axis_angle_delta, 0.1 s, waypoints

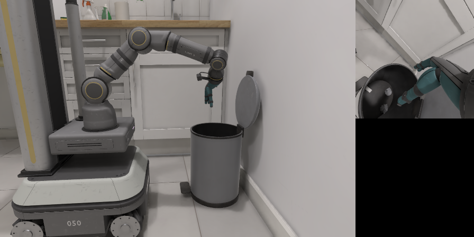R 535 66 475, 1 0 -100, 0 100 0, 81, tips 12 -9 104, 18 86 105, 3 87 105. Camera 328 -873 638, 6 97 -24, 100 -7 -1

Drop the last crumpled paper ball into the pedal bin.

position: -1.5 -0.1 3.1; rotation: 0.71 0.70 0.01 0.5; thumb: 0.0 0.0 0.1; index: 0.0 0.1 0.0; middle: 0.0 0.0 0.0
